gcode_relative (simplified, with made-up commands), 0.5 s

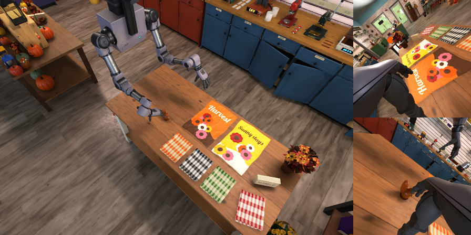R 451 -173 150, 0 0 -100, 5 100 0, 88, tips 15 -5 125, 25 98 125, 5 99 125, -15 99 122, -38 96 106. L 556 278 279, 0 0 -100, -100 0 0, 96, tips 15 12 123, 26 -105 124, 5 -106 125, -16 -106 122, -40 -102 103. Base. Camera 1211 -706 1494, -39 40 -83, 72 69 0

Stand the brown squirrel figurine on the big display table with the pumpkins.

T1 G91 G1 X0.0 Y0.0 Z0.0 A0.0 B0.0 C0.0 S87.5
M100 (base) 6.3 110.7 0.1
